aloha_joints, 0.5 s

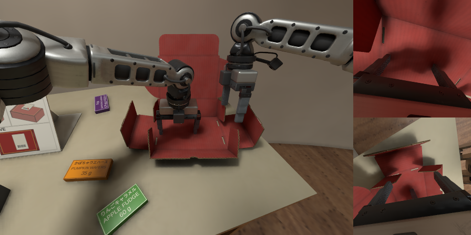R joints 102 48 -96 93 -71 101 -36, 427 -236 111, -23 3 -97, -96 14 23, 109. L joints 103 -6 -115 70 -68 71 -119, 453 -76 15, 0 0 -100, -15 -99 0, 109. Torso joints 278. Base. Head -10 42. Camera 120 -13 378, 74 -13 -67, -17 -99 0
[1.795, -0.104, -2.002, 1.215, -1.185, 1.240, -2.086, 1.00, 1.781, 0.843, -1.669, 1.620, -1.234, 1.766, -0.625, 0.99, 0.278, 0.000, 0.000, 0.000, -0.170, 0.731]

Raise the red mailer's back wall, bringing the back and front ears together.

[1.768, -0.111, -2.016, 1.200, -1.192, 1.227, -2.094, 1.00, 1.756, 0.907, -1.677, 1.766, -1.293, 1.687, -0.561, 1.00, 0.276, 0.000, 0.000, 0.000, -0.171, 0.731]
